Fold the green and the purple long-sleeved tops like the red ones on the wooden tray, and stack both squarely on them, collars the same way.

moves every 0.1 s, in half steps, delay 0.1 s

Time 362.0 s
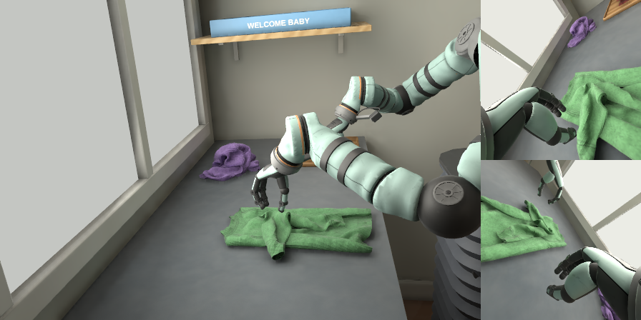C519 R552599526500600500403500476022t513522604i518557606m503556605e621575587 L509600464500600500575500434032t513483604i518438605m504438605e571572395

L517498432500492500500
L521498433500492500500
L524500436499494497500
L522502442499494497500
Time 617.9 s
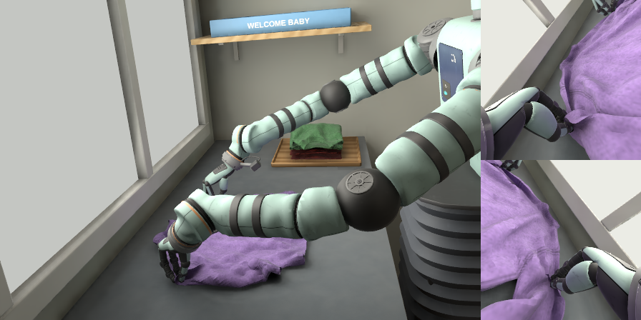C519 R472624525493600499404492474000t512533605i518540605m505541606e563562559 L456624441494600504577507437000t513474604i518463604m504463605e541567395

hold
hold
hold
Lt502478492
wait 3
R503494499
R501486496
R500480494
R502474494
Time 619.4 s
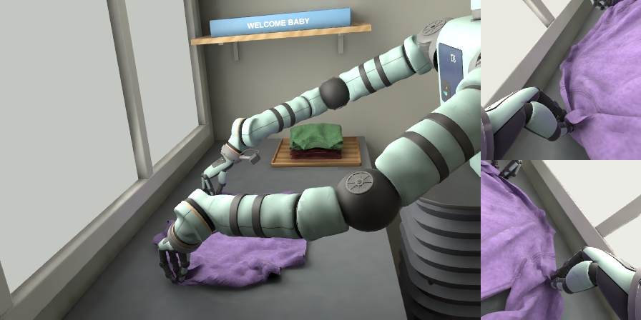C519 R472618523492600498404492474000t512533605i518539605m505541606e563560561 L456624441495600504577507437000t513474604i518462604m504463605e541567395

R501488498499500502500
hold
hold
hold
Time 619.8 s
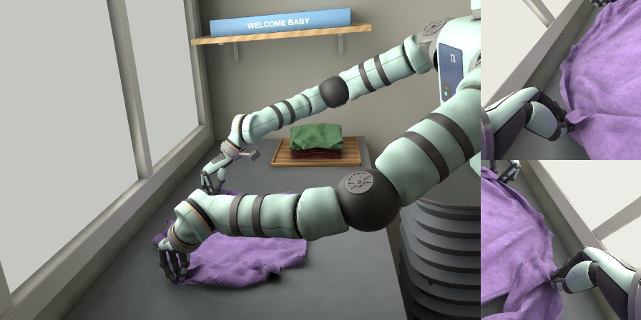C519 R471615523491600498404491474000t512533605i518539605m505541606e563559562 L456624441495600504577507437000t513474604i518462604m504463605e541567395

hold
R504498501
hold
hold
R502498501
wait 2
R503492499
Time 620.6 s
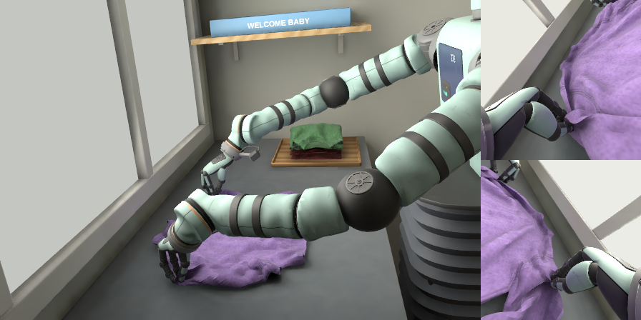C519 R471616523491600498404491474000t512533605i518539605m505541606e563559562 L456624441495600504577507437000t513474604i518462604m504463605e541567395

R502488494
R500480489499500502500
R499472485499500504500
R500470478499500504500
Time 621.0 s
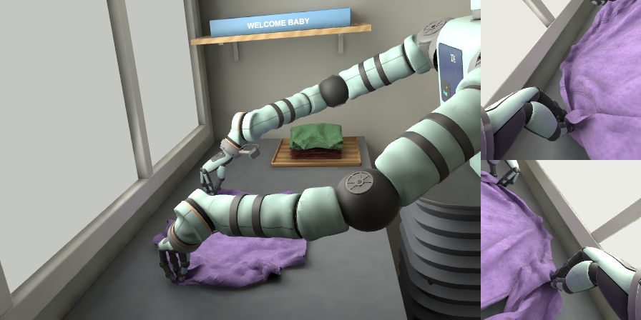C519 R471613521490599498404490474000t512533605i518539605m505541606e563558562 L456624441495600504577507437000t513474604i518462604m504463605e541567395

R497470473499500504500
R495474468e487486484
R496476466499500502500
R496480464499500502500
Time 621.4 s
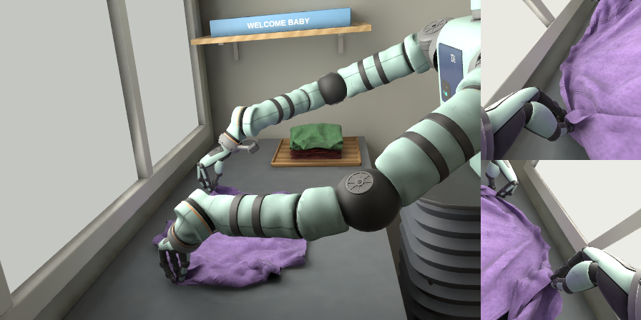C519 R470607515488599497404488474000t512533605i518539605m505541606e561556561 L456624441495600504577507437000t513474604i518462604m504463605e541567395

R496484460499500502500
R495490462499500502500
R495496462499500504500
R496502460499500504500
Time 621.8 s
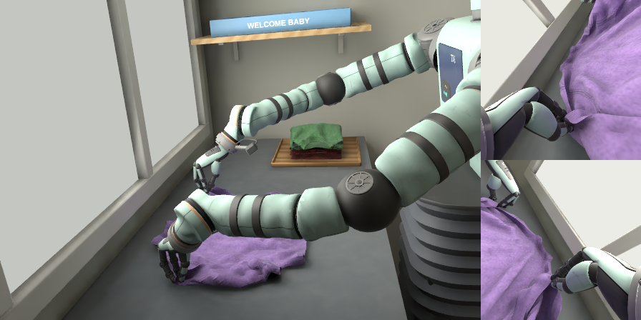C519 R468605506486599496404486474000t512533605i518539605m505541606e559555556 L456624441495600504577507437000t513474604i518462604m504463605e541567395

R498508461500500504500
R497512463500500506500
R498514467498500506500
R498518471498500506500
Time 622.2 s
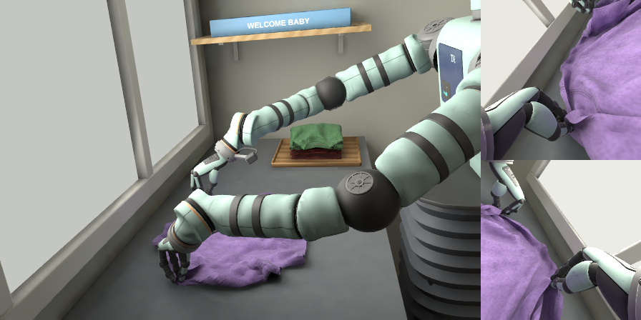C519 R467607498483598496405482475000t512533605i518539605m505541606e557557549 L456624441495600504577507437000t513474604i518462604m504463605e541567395

R498522471498500506500
R501524475498500506500
R501522481
R500516489499500504500
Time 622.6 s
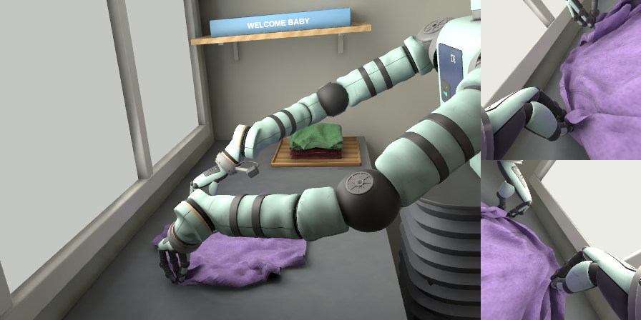C519 R466613492479598494406479475000t512533605i518539605m505541606e557560542 L456624441495600504577507437000t513474604i518462604m504463605e541567395

R503510493
hold
hold
hold
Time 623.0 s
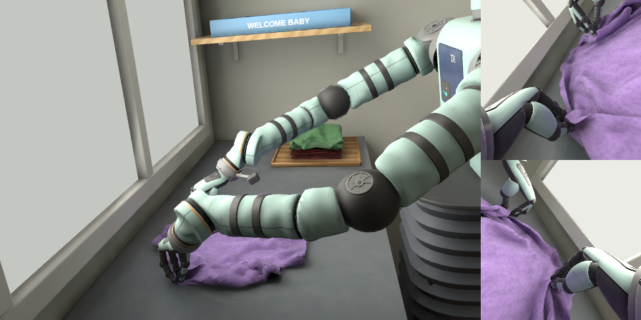C519 R466615490478597494406477475000t512533605i518539605m505541606e558562540 L456624441495600504577507437000t513474604i518462604m504463605e541567395

hold
R498498499499498502500
R493498497500498506500
R491498496499498508500
R489498496496496509500
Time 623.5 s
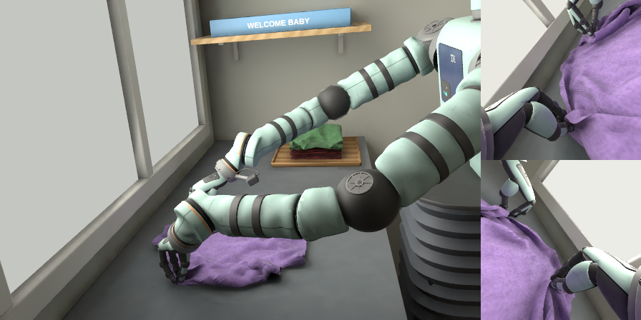C519 R465615489475597493407474474000t512533605i518539604m505541606e558562539 L456624441495600504577507437000t513474604i518462604m504463605e541567395

R487500495496496511500
R489502494498496512500
R490506492497496514500
R492508493495496513500
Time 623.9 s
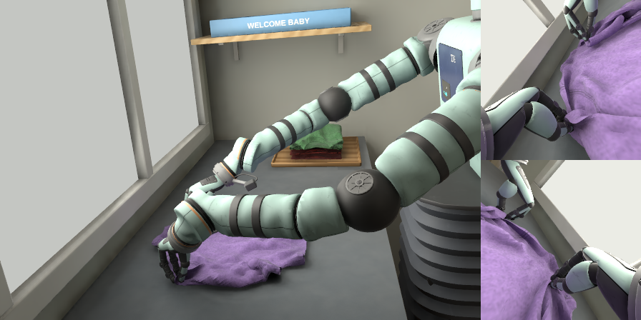C519 R461616488468594490410466472000t512533605i518539604m505541606e558562536 L456624441495600504577507437000t513474604i518462604m504463605e541567395

R495508496496496509500
R497506497497498507500
R501500498498498506500
hold
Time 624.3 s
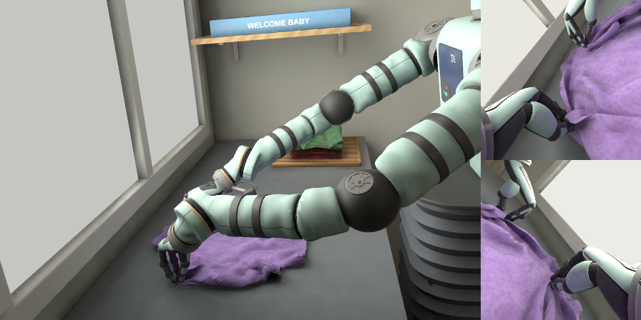C519 R459618486462591487413460470000t512533605i518539604m505541606e558564531 L456624441495600504577507437000t513474604i518462604m504463605e541567395

R504496501
hold
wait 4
R503500503
R504504506
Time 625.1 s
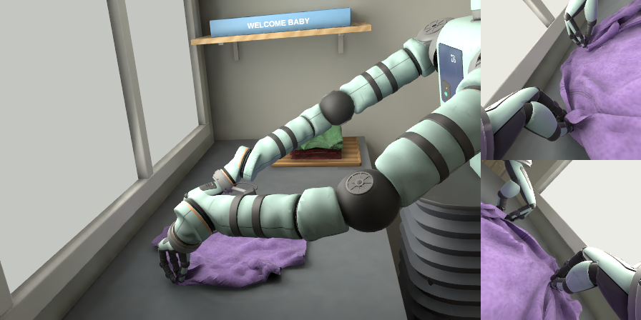C519 R459618486461591486414459470000t512533605i518539604m505541606e558564531 L456624441495600504577507437000t513474604i518462604m504463605e541567395

R504506506
R504506506
hold
hold
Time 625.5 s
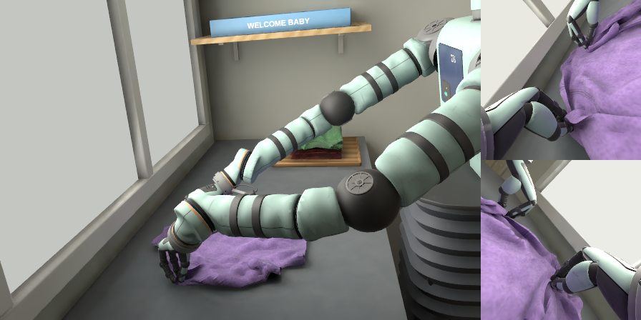C519 R459620487461591486414459470000t512533605i518539604m505541606e559564530 L456624441495600504577507437000t513474604i518462604m504463605e541567395

hold
hold
hold
R506496502
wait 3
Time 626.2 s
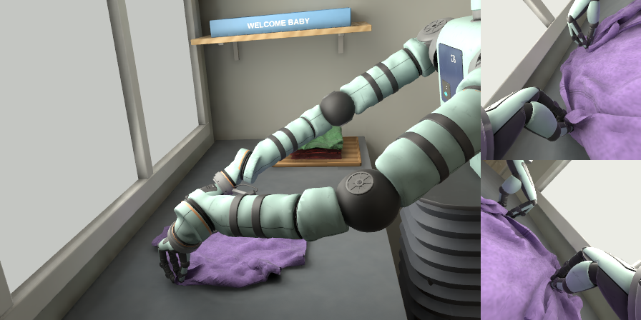C519 R459620487461591487414459470000t512533605i518539604m505541606e559564531 L456624441495600504577507437000t513474604i518462604m504463605e541567395

Rt503520491i499490495m499494496
Rt502507496i500501499m499503498
Rt501493499i501514501m499513500
Rt502487500i501518501m500516500
Rt502486500i501518500m500515500
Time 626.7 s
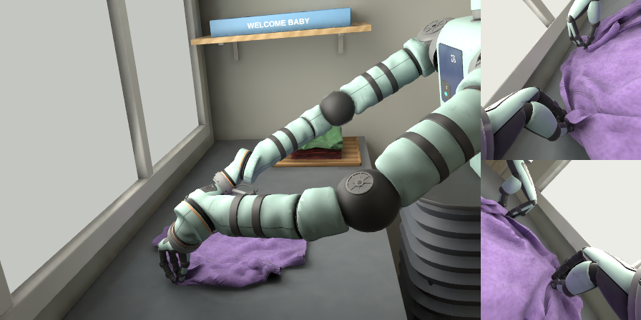C519 R459620487461591486414459470002t512532604i518546605m504548605e559564531 L456624441495600504577507437000t513474604i518462604m504463605e541567395

Rt501491500i500510500m500508500
Ri500503500m500503500
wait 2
Ri500499500
hold
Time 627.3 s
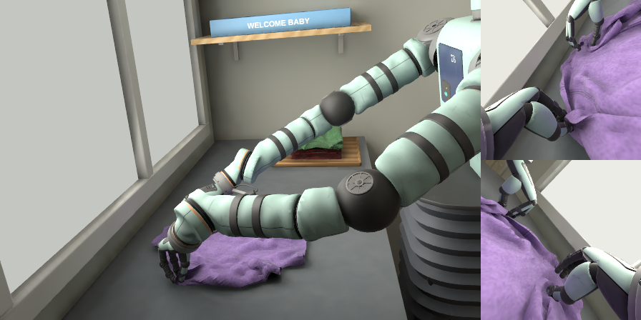C519 R459620487461591486414459470025t513521604i518558605m504558605e559564531 L456624441495600504577507437000t513474604i518462604m504463605e541567395

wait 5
R506492502t499496500i500504500m500503500 L504496501
R506486502 L504490501
R506476502501500498500 L503482503i498513493
R507468503 L503472508501500503500
